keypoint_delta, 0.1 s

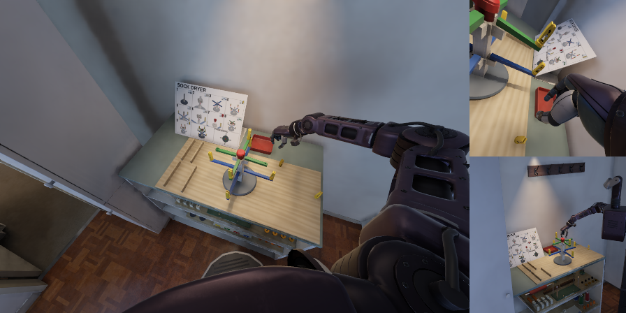R 186 529 462, -1 100 -1, -69 0 73, 13, tips 13 21 104, 13 57 106, 6 36 62, -8 34 55, -18 33 50. Base. Camera 713, 0 80 60, 100 0 0

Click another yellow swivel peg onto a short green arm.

R531549498503499494503500506t500500500i500500500m500501499r500500500l500500500 B500500500
